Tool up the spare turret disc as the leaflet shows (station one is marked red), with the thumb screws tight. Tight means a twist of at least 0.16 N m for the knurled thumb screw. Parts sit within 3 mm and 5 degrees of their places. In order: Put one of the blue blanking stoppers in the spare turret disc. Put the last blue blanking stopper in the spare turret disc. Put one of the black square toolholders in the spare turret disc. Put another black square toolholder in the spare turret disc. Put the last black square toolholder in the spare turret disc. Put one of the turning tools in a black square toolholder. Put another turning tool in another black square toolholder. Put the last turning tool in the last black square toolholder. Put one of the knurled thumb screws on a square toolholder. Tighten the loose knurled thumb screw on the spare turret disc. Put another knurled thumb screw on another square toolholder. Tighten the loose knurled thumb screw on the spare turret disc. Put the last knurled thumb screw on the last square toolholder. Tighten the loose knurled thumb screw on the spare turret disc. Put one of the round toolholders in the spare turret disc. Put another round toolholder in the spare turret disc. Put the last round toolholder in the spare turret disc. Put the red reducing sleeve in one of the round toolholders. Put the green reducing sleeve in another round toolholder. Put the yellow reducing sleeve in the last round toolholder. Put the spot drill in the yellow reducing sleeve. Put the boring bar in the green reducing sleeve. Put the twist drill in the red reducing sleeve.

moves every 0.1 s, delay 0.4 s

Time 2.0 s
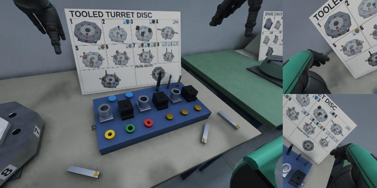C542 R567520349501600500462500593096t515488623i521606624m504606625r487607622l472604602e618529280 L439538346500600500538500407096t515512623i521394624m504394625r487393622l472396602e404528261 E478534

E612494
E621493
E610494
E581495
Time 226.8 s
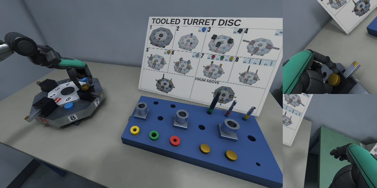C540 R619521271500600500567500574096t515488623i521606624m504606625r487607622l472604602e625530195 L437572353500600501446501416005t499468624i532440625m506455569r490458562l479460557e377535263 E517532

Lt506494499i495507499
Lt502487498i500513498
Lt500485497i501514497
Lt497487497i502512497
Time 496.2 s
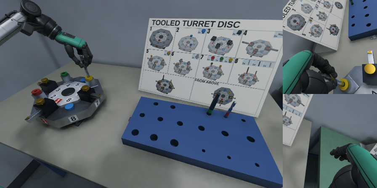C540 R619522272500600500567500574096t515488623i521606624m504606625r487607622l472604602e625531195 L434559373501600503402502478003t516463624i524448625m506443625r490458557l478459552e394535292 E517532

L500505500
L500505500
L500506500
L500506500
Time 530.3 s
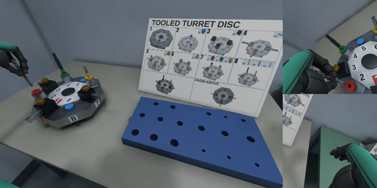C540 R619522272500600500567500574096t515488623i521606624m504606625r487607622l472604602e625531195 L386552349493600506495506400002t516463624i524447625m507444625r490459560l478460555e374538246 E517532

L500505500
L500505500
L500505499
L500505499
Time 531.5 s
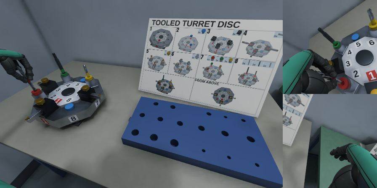C540 R619522272500600500567500574096t515488623i521606624m504606625r487607622l472604602e625531195 L386560349496600502495502400002t516463624i524447625m507444625r490459560l478460555e374538245 E517532

L500505500t500497499m499503499r500499499l500500499
L500505500
L500506499
L500506500
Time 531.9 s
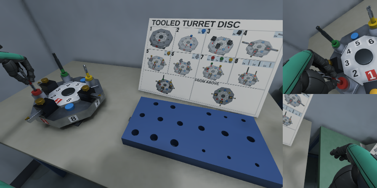C540 R619522272500600500567500574096t515488623i521606624m504606625r487607622l472604602e625531195 L386562349496600502495502400002t516463624i524447625m507444625r490459560l478460555e374538244 E517532

L500506500
L500506500
L500506500
L501505500
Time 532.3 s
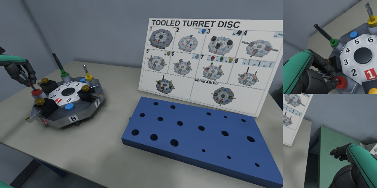C540 R619522272500600500567500574096t515488623i521606624m504606625r487607622l472604602e625531195 L386564349496600502495502400002t516463624i524447625m506444625r490458559l478460554e374538244 E517532

L501505500e500504499
L500505500
L500506500
L500505500
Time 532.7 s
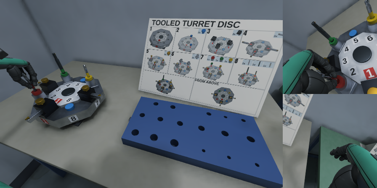C540 R619522272500600500567500574096t515488623i521606624m504606625r487607622l472604602e625531195 L386567349496600502495502400002t516463624i524447625m506445625r490458559l478460554e374538243 E517532

L501505499
L500499500
hold
hold
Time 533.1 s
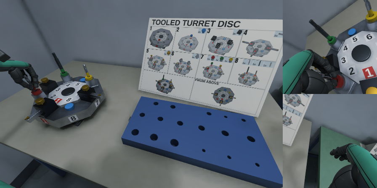C540 R619521272500600500567500574096t515488623i521606624m504606625r487607622l472604602e625531195 L386569349496600502495502400002t516463624i524448625m506445625r490458559l478460554e374539243 E517532

hold
hold
hold
Lt499498500m500501500
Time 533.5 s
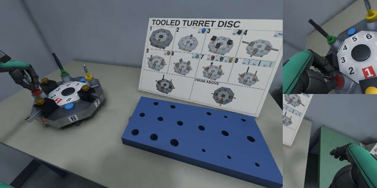C540 R619522272500600500567500574096t515488623i521606624m504606625r487607622l472604602e625531195 L386569349496600502495502400002t516463624i524448625m506445625r490458559l478460554e374539243 E517532

Lt500499500m500501500
Lt500501500i500499500m500499500
Lt500502500i500498500m500498500
Lt500502499i500497500m500497499
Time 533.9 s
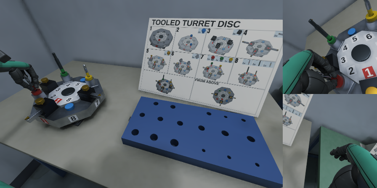C540 R619521272500600500567500574096t515488623i521606624m504606625r487607622l472604602e625531195 L386569349496600502495502400002t516463624i524448625m506445625r490458559l478460554e374539243 E517532

Lt500503500i500496500m500497500
Lt500506500i500491501m500493500r500500502l500500502
Li500491501r500501504l500500503
Lt499503500r500501505
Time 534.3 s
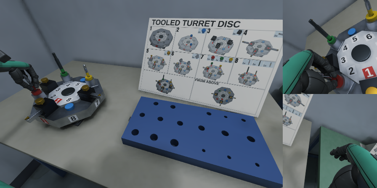C540 R619522272500600500567500574096t515488623i521606624m504606625r487607622l472604602e625531195 L386569349496600502495502400005t516465624i524446624m506443625r490458559l478460554e374539243 E517532

Lt499501500r500502503
L500497500i500499500r500500502l500500502
L500491499r500500502
L500485499
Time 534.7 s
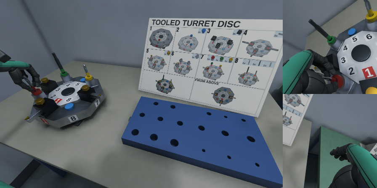C540 R619522272500600500567500574096t515488623i521606624m504606625r487607622l472604602e625531195 L386569349496600502495502400019t516470624i524437625m506436625r490459562l478460556e374539243 E517532

L500480500
L500477500l501501501
L500476500
L500474500
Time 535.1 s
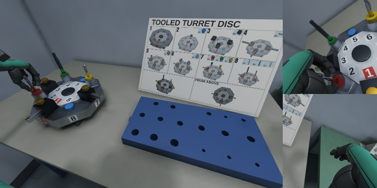C540 R619522272500600500567500574096t515488623i521606624m504606625r487607622l472604602e625531195 L386567349496600502495502400020t515471624i524436625m506436625r490460565l478460558e374539243 E517532

L500472500
L500468500
L500463500
L499460495
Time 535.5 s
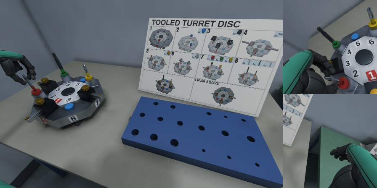C540 R619522272500600500567500574096t515488623i521606624m504606625r487607622l472604602e625531195 L386558349496600502495502400020t515471624i524436625m506436625r490460566l479461559e374538246 E517532

L496460486
L492468475e500502500
L488481464e498507484
L486493457e497512470
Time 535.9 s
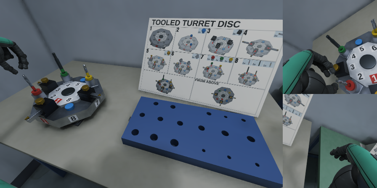C540 R619522272500600500567500574096t515488623i521606624m504606625r487607622l472604602e625531195 L386544349496600502495502400020t515471624i524436625m506436625r490460566l479461559e374536252 E517532

L486498455
L486500454
L485501455
L487500458
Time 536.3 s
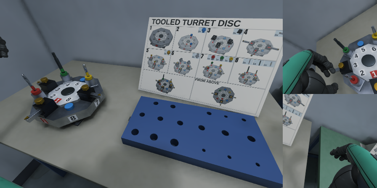C540 R619521272500600500567500574096t515488623i521606624m504606625r487607622l472604602e624531195 L382533337496600502495502400020t515471624i524436625m506436625r490460566l479461559e374538246 E517532

L489500465
L492500474
L496500487
hold
